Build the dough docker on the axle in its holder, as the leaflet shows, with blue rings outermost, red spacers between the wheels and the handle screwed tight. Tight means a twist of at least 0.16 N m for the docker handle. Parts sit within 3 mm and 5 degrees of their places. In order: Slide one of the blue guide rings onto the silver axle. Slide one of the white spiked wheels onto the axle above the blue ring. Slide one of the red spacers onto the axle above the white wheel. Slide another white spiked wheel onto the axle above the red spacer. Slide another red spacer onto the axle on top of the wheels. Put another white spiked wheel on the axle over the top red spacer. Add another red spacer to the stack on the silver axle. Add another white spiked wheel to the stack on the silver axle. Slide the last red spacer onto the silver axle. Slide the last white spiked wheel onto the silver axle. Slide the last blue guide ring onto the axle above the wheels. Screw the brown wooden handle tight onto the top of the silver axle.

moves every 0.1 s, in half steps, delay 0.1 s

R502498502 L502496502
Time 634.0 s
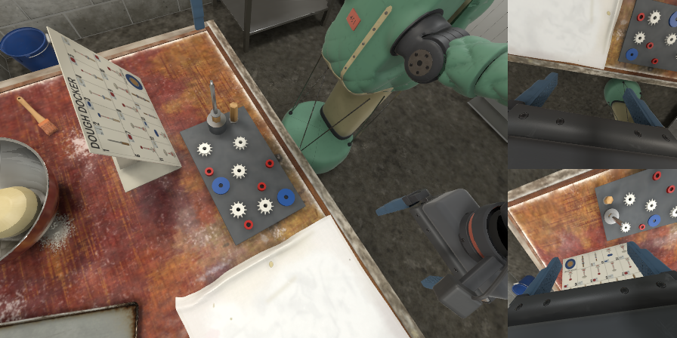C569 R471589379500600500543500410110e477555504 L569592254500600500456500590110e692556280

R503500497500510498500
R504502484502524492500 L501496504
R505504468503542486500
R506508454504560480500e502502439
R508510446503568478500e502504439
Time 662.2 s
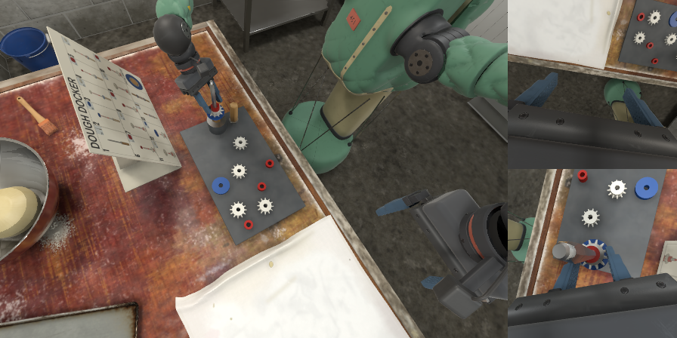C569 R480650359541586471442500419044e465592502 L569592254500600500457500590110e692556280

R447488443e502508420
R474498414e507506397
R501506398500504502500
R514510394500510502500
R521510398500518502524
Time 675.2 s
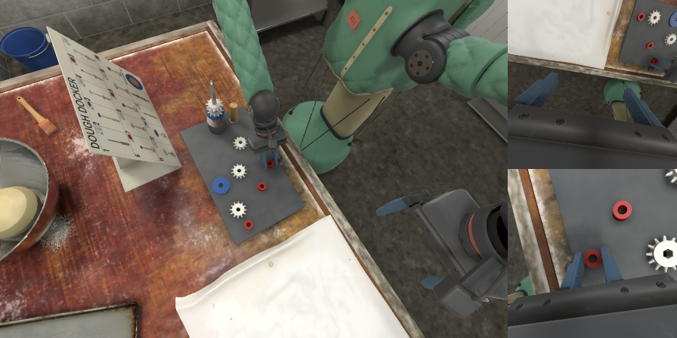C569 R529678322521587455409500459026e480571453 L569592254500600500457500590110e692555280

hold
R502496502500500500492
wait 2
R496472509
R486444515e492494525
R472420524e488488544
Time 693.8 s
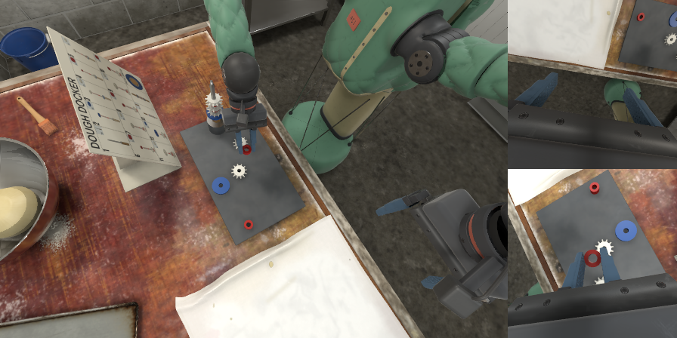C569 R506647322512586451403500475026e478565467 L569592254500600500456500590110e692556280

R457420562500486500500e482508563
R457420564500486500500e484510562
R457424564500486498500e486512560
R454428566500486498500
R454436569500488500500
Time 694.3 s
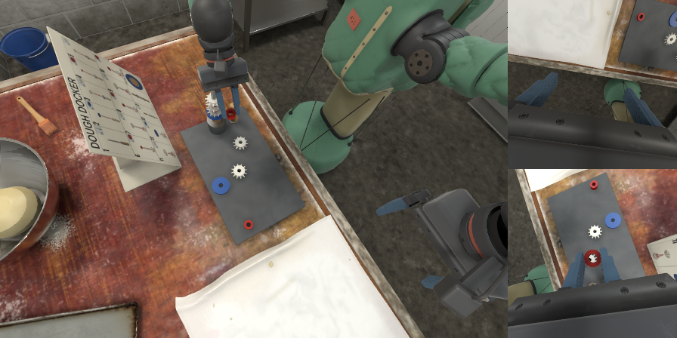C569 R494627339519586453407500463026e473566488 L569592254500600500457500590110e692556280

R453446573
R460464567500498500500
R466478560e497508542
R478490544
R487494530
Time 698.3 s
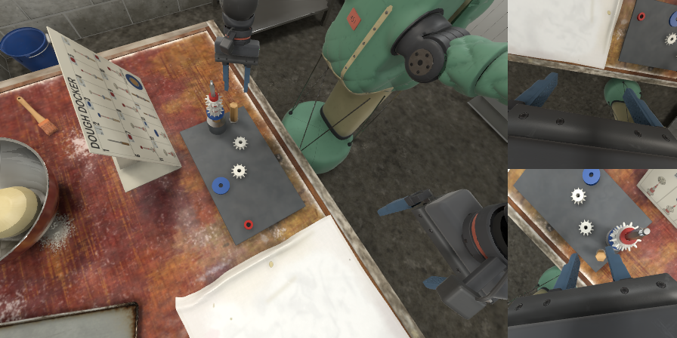C569 R500634360497593463400501510044e480550504 L570592253500600500456500590110e692556280

R538536422515558495500
R523544423511550496500
R512552421507536497500
R497558421504518499500
R491562420
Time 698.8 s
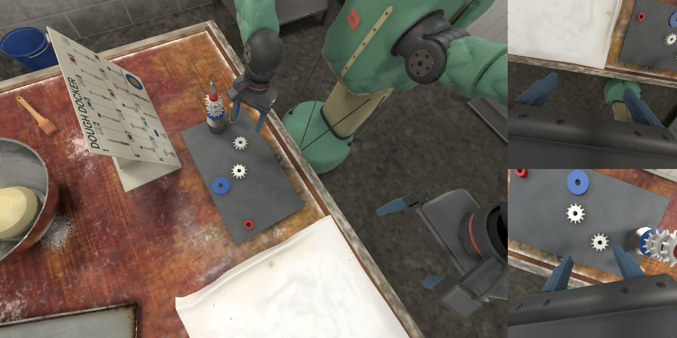C569 R506647339487597477414500550068e492540468 L569592254500600500457500590110e692555280

R490562424e501560404
R490564426498500500500e502562408
R491558439
R492552453
R494540470
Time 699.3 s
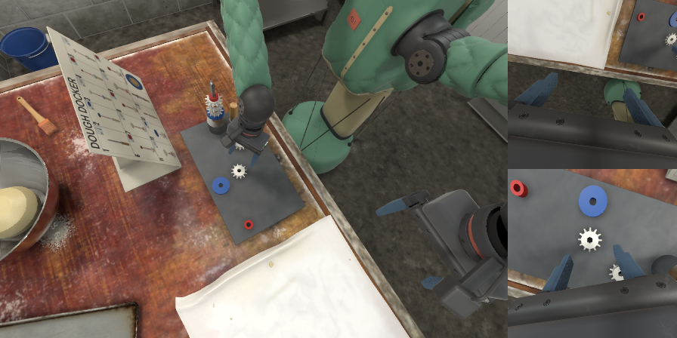C569 R504664319487597479414500552068e493553446 L569592253500600500457500590110e692555280

R497528485
R499518496
hold
hold
hold
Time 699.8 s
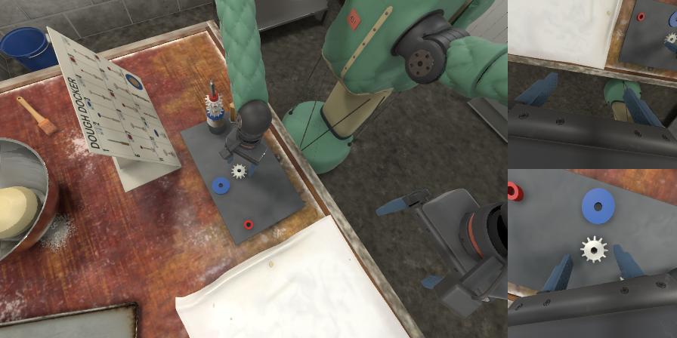C569 R503670316487597478414500551068e493558440 L569592254500600500457500590110e692555280

R500522502
R498546502
R498546502
R500526502
R502510502
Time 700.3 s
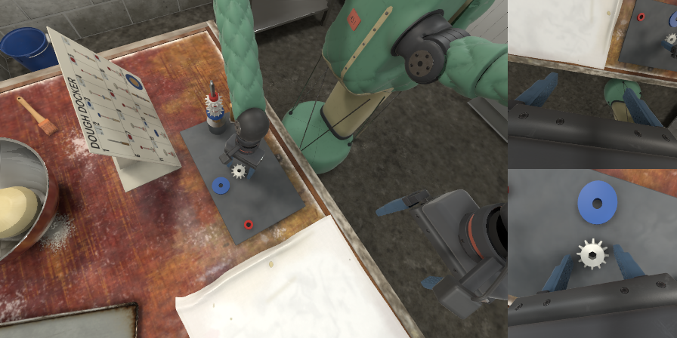C569 R502678315487597478414500551068e492562438 L569592253500600500456500590110e692555280

R503502503
R502500502
R502498502500500500476
hold
hold
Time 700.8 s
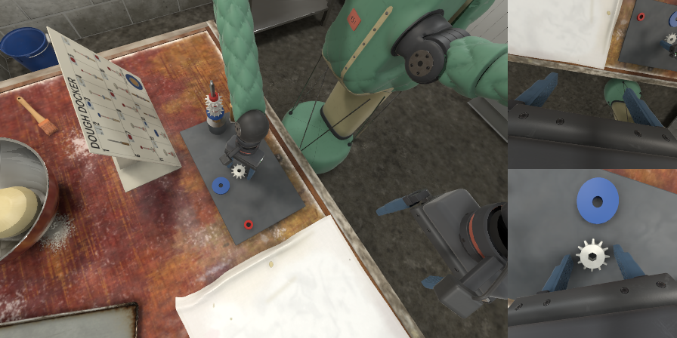C569 R502679315487597478414500551068e492563437 L569592254500600500457500590110e692555280

hold
hold
hold
R500498502500500500491
hold
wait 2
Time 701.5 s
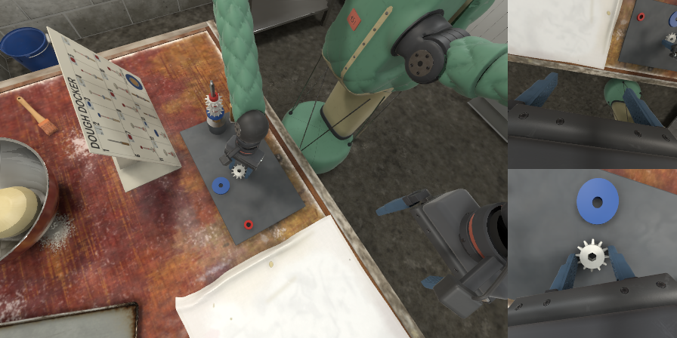C569 R502679315487597478414500551051e492563437 L569592254500600500457500590110e692555280

R498474510500498502500
R494448517500492502500
R486422528498482500500e484484544
R477408540498474498500
R471404547500470500500
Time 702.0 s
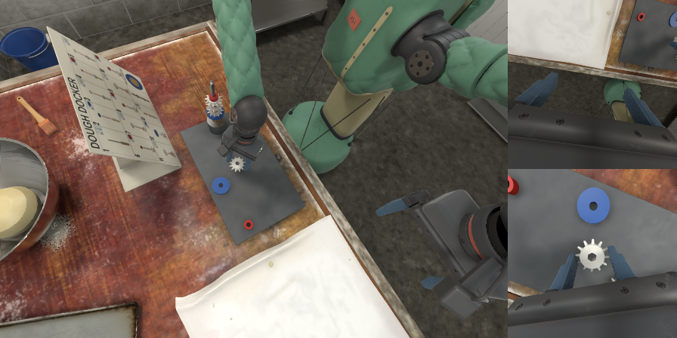C569 R500668319489596476410500543051e490559444 L569592254500600500457500590110e692555280

R469404546500468500500
R473406547500468500500
R473408547500470500500
R471406549500470500500e480500559
R471404549502468498500e483500556
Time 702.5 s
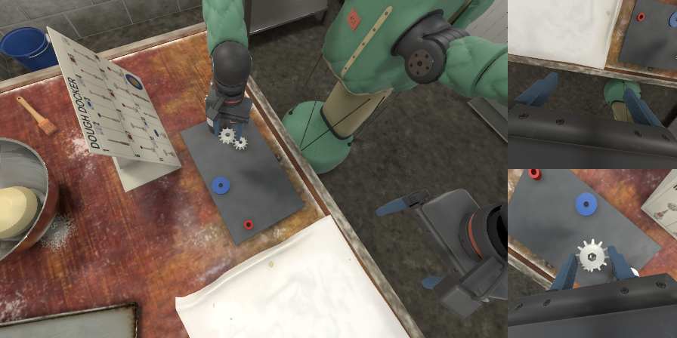C569 R492643331496596474401500516051e483555466 L569592254500600500456500590110e692556280

R472406551500468500500
R471410555500468500500
R471420563500470500500
R472430570500472500500
R482456570500476500500
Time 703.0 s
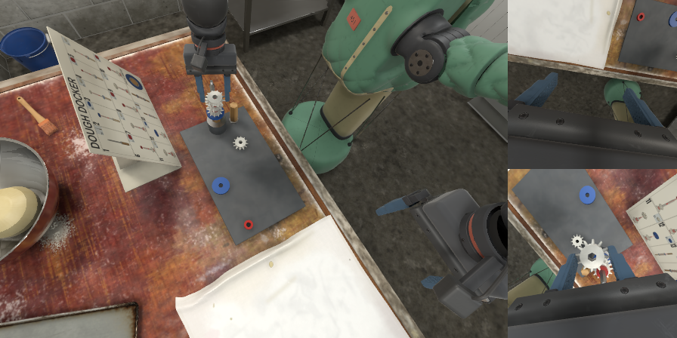C569 R484621346503596474401500487051e479553485 L569592254500600500457500590110e692556280

R487480565500480500500e490514545
R495498548
R499502533502496498500
R500502516
hold
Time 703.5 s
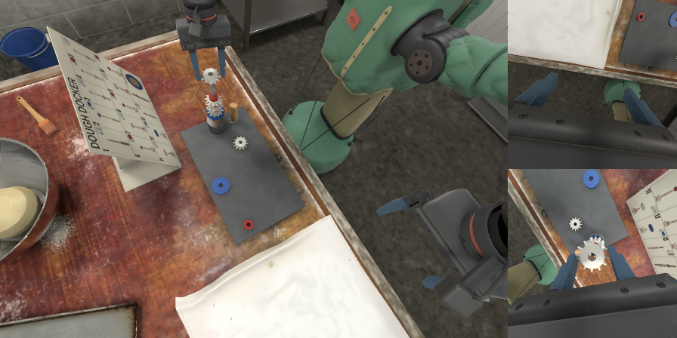C569 R482617358507597475403500475051e477555499 L569592254500600500457500590110e692556280

hold
R501498504
hold
hold
R502504502
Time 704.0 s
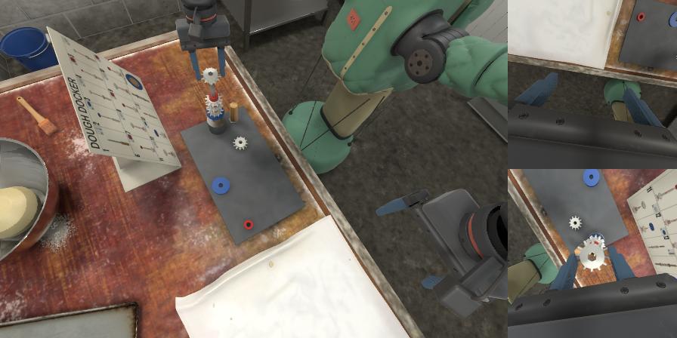C569 R481618359507597475403500475051e477555499 L569592254500600500457500590110e692556280

R502512502
R501518504
R501522504
R502532502
R502540502
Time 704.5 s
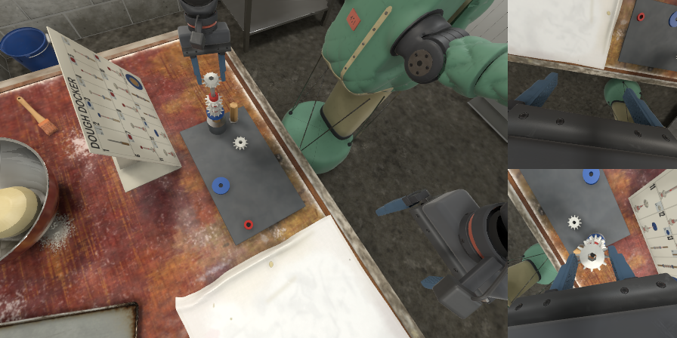C569 R482623359507597475403500475051e476557499 L569592254500600500457500590110e692556280

R501542504
R501542504e491520486
R502532502
R502522502
R502514502
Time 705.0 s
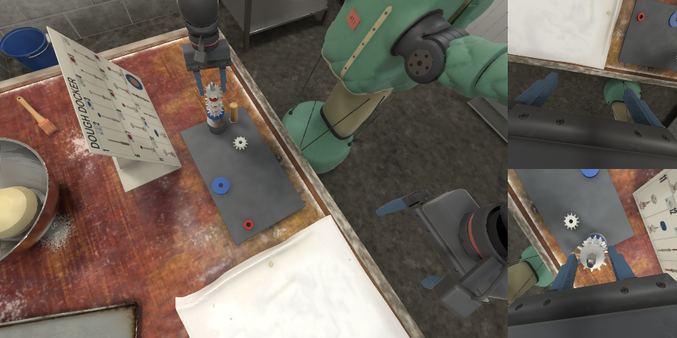C569 R482633359507597475403500475051e475561498 L569592254500600500457500590110e692556280

R501508504
R501504504
hold
R502498502
hold
R502498502500500500517
hold
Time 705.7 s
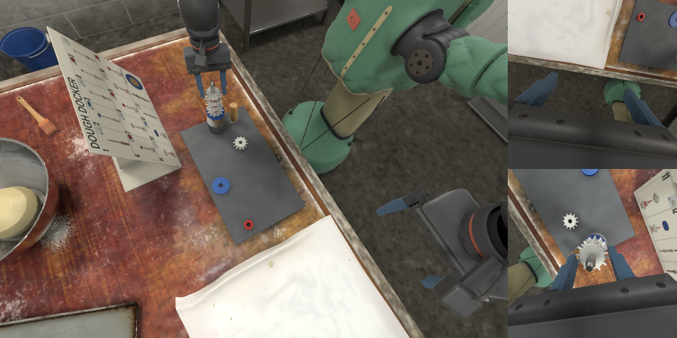C569 R482635359507597475403500475051e474562498 L569592254500600500457500590110e692556280

hold
hold
R502494498
R511482480
R520472455
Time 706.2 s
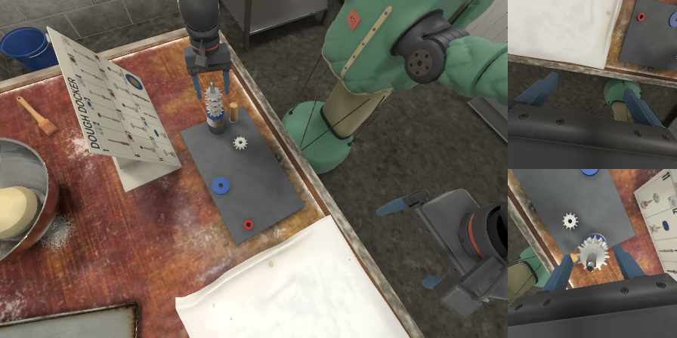C569 R482635359507597475403500475068e474562498 L569592254500600500457500590110e692556280

R533474425498500500500e511492416
R540484404496502499500
R539504398494506501500
R537524398492510500473
R533538399488514497500e515526397
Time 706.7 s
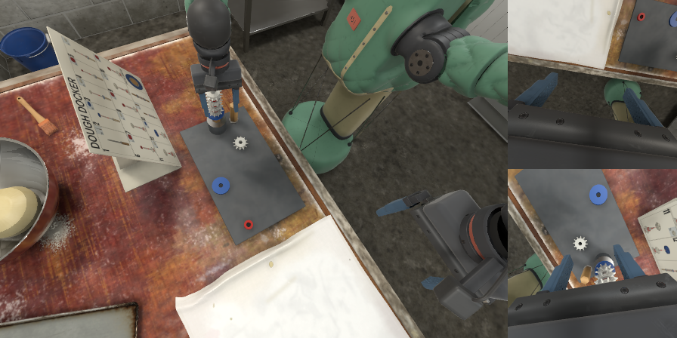C569 R490632338507596473403500477068e477560478 L569592253500600500457500590110e692556280

R533544401486518497500
R532546403486518499500
R534548403485518501500
R533550401484518500500
R533550401484518500500
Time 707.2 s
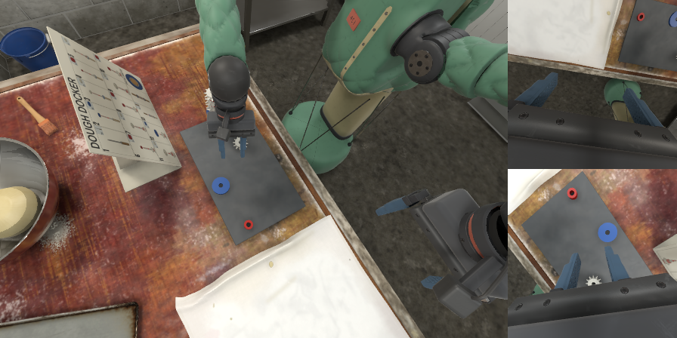C569 R498644311504593463400500492041e482565455 L569592254500600500457500590110e692556280

R533550401485518501500e537536398
R530546404485518501500e543532399
R532548405487514501500
R528548412491510502500
R525548424494506501500
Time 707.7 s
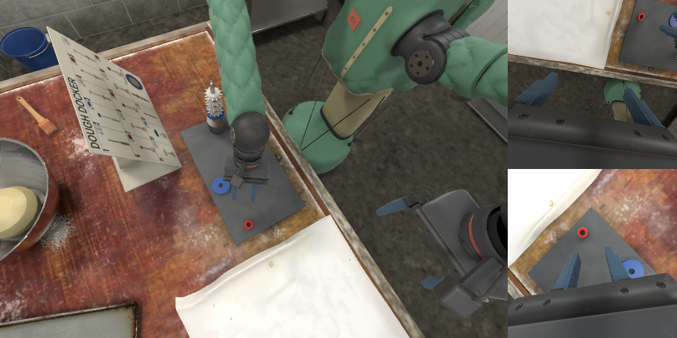C569 R507658284497588453400501507041e492571431 L569592253500600500457500590110e692555280

R519540443496504501500
R511536468
R505524485
R500510498
hold
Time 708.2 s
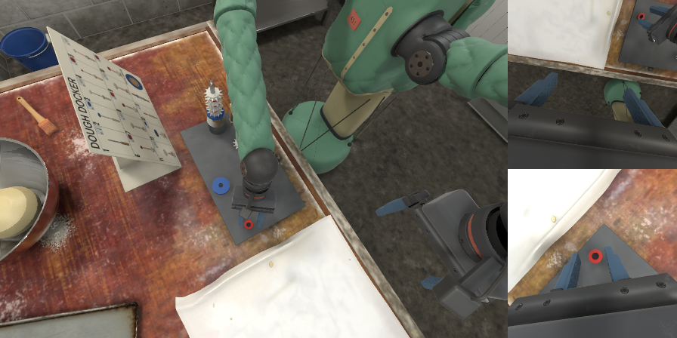C569 R511669270495587451400500510041e498580418 L569592254500600500457500590110e692555280

hold
hold
R500520502
R498542502
R498540502
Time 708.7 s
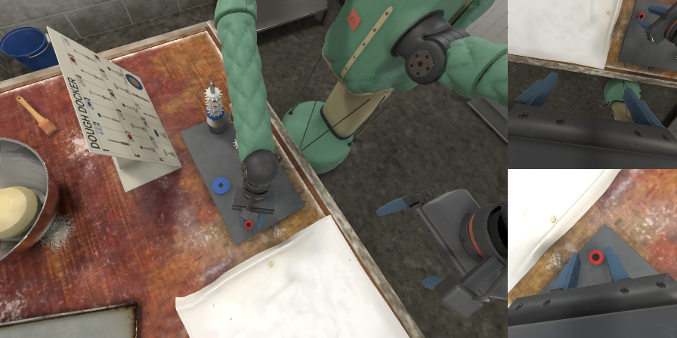C569 R511671270495587450400500510041e498582417 L570592254500600500456500590110e692555280

R500524502
R501510504
R501502504
R499498504
R500498502500500500477
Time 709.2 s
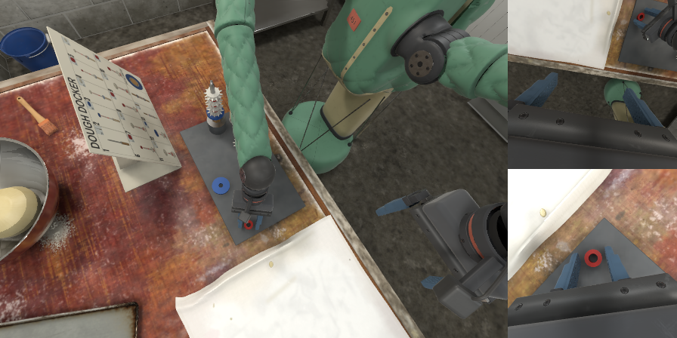C569 R511678270495587450400500510041e498585416 L569592254500600500457500590110e692555280

hold
R502496502
hold
hold
hold
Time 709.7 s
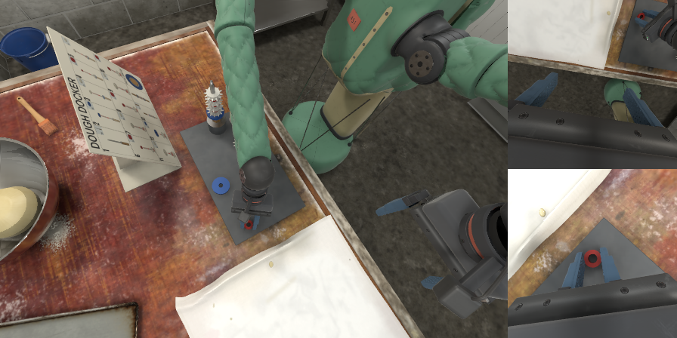C569 R511678270495587451400500510026e498586416 L569592254500600500457500590110e692555280

R502496502500500500492
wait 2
R496474516
R491450531498498500500
R483434556498494500500e473470547
R477430577500488500500
R472428588500486500500
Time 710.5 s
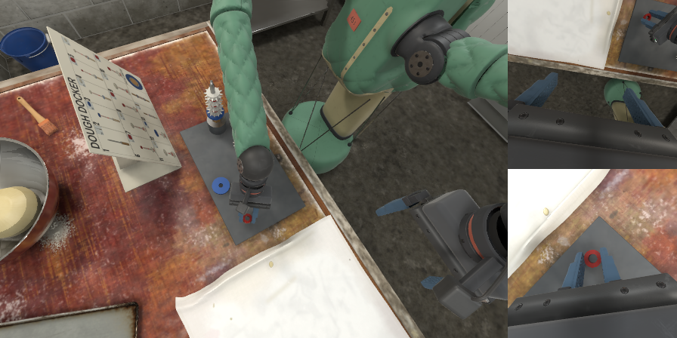C569 R509671276496586450400500508026e495579423 L569592254500600500457500590110e692555280

R471432592500486500500
R471434592502486500500
R473434590502486498500
R472434590500486498500
R471434592500486500500e467494585
